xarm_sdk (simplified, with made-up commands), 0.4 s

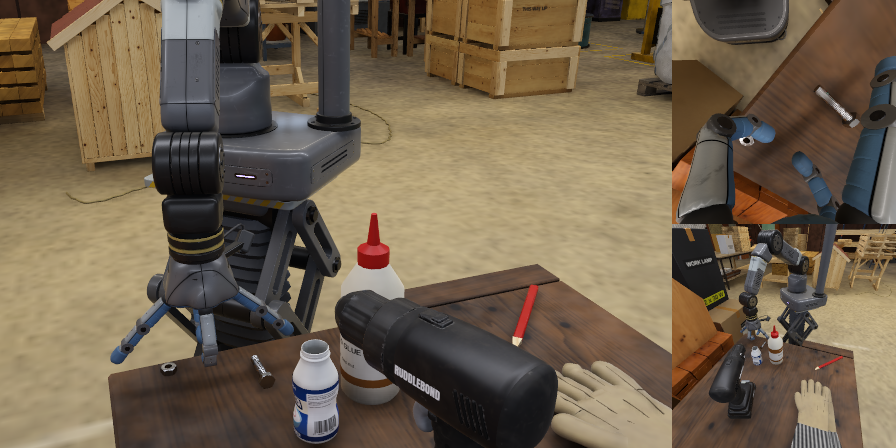R 401 191 33, 0 0 -100, 75 66 0, 28, tips 0 -21 111, 97 0 108, 0 20 111, -97 0 108. Camera 935 594 466, -84 -37 -39, -41 91 0
arm.set_servo_cartesian([400.8, 190.7, 33.0, -179.9, 0.2, 131.6])
arm.set_gripper_position(186)
arm.move_thumb(0.0, -20.6, 111.4)
arm.move_index(96.7, 0.0, 107.9)
arm.move_middle(0.0, 20.4, 111.1)
arm.move_ring(-96.7, 0.0, 107.9)

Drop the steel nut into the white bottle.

arm.set_servo_cartesian([405.4, 176.3, 34.3, -179.8, 0.1, 148.2])
arm.set_gripper_position(189)
arm.move_thumb(0.0, -20.6, 111.6)
arm.move_index(95.7, 0.0, 109.3)
arm.move_middle(0.0, 20.5, 111.5)
arm.move_ring(-95.7, 0.0, 109.3)
